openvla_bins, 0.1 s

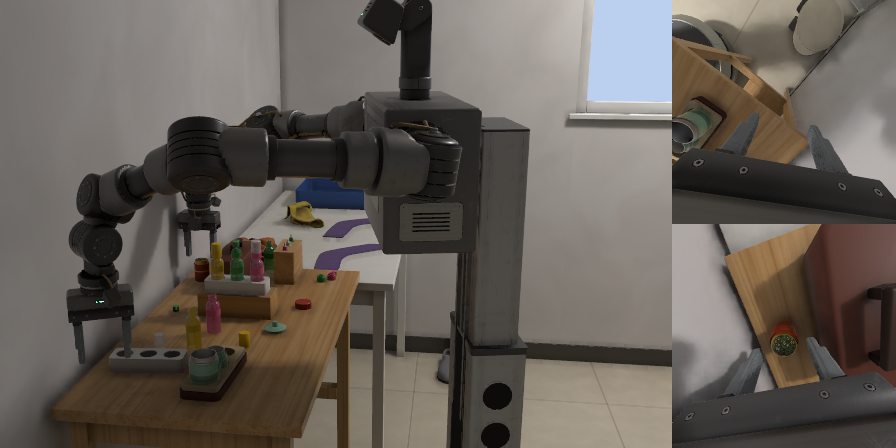R -388 82 2234, 0 97 26, 98 6 -20, 62. L -417 232 1399, 0 97 26, -95 8 -30, 68. Camera 733, 0 -97 -26

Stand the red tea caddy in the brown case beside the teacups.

128 136 130 128 128 128 144 128 128 128 128 128 128 157
